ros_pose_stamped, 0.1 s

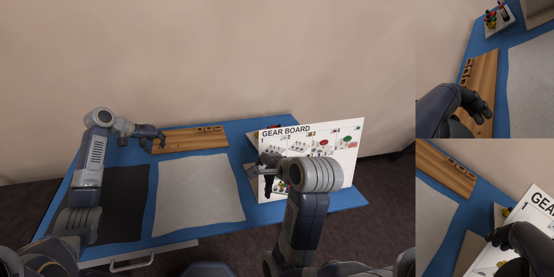R 387 -181 1010, 0 0 -100, 100 0 0, 96, tips 15 -12 123, 21 106 124, 4 106 125, -13 107 122, -28 104 102. L 555 224 963, 1 -7 -100, -57 82 -6, 38, tips 15 -20 124, 24 -73 125, 7 -73 125, -10 -40 66, -22 -39 59. Base. Head 0 46. Camera 114 2 1477, 70 0 -72, 0 -100 0
right_pose: {position: {x: 0.3868, y: -0.1810, z: 1.0103}, orientation: {x: -0.707, y: -0.707, z: 0.002, w: 0.000}}
right_gripper: {position: 0.0960}
right_thumb: {thumb_x: 0.0150, thumb_y: -0.0120, thumb_z: 0.1231}
right_index: {index_x: 0.0211, index_y: 0.1056, index_z: 0.1242}
right_middle: {middle_x: 0.0039, middle_y: 0.1063, middle_z: 0.1253}
right_ring: {ring_x: -0.0125, ring_y: 0.1067, ring_z: 0.1216}
right_little: {little_x: -0.0281, little_y: 0.1043, little_z: 0.1022}
left_pose: {position: {x: 0.5554, y: 0.2244, z: 0.9633}, orientation: {x: 0.300, y: -0.953, z: 0.034, w: 0.007}}
left_gripper: {position: 0.0376}
left_thumb: {thumb_x: 0.0148, thumb_y: -0.0205, thumb_z: 0.1244}
left_index: {index_x: 0.0238, index_y: -0.0732, index_z: 0.1254}
left_middle: {middle_x: 0.0066, middle_y: -0.0730, middle_z: 0.1252}
left_ring: {ring_x: -0.0096, ring_y: -0.0402, ring_z: 0.0657}
left_little: {little_x: -0.0215, little_y: -0.0391, little_z: 0.0592}
base: {forward: 0.0000, left: 0.0000, turn_left: 0.000}
head: {pan: 0.002, tilt: 0.799}

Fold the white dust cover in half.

right_pose: {position: {x: 0.3866, y: -0.1811, z: 1.0103}, orientation: {x: -0.707, y: -0.707, z: 0.001, w: 0.000}}
left_pose: {position: {x: 0.5553, y: 0.2244, z: 0.9634}, orientation: {x: 0.300, y: -0.953, z: 0.033, w: 0.007}}
left_gripper: {position: 0.0373}
left_thumb: {thumb_x: 0.0149, thumb_y: -0.0205, thumb_z: 0.1244}
left_index: {index_x: 0.0238, index_y: -0.0733, index_z: 0.1253}
left_middle: {middle_x: 0.0066, middle_y: -0.0729, middle_z: 0.1252}
left_little: {little_x: -0.0211, little_y: -0.0392, little_z: 0.0591}
base: {forward: -0.0179, left: 0.0064, turn_left: 0.090}
